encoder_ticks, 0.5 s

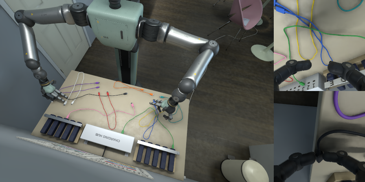R joints 90 72 -123 101 -31 -9 12, 542 -414 6, 41 14 -90, -21 98 5, 10, tips 0 -15 129, 23 103 129, 0 13 130, -23 103 129. L joints 104 84 -109 111 -71 2 -13, 464 439 138, 20 -15 -97, 63 78 1, 25, tips 0 23 129, 23 -103 129, 0 -20 131, -23 -103 129. Torso joints 766. Base. Camera 768 305 966, -46 -8 -89, -26 96 5
3069,2871,645,3193,1693,1948,2182,10,0,-15,129,23,103,129,0,13,130,-23,103,129,3227,3009,813,3307,1246,2075,1900,25,0,23,129,23,-103,129,0,-20,131,-23,-103,129,766,0,0,2048

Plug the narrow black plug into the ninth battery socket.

3061,2871,645,3174,1706,1986,2159,9,0,-15,129,23,103,129,0,13,130,-23,103,129,3226,3009,813,3307,1246,2075,1900,25,0,22,129,23,-103,129,0,-20,131,-23,-103,128,766,0,0,2048
